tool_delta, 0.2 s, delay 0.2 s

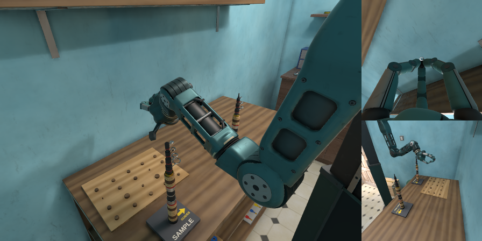R -116 287 639, -54 19 82, -35 -94 -2, 6, tips 0 -11 152, 10 6 152, -10 6 153. Base. Camera 625, -2 49 87, 100 3 0

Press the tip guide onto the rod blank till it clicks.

R452488490502465552494t500509496i489493494m511493494
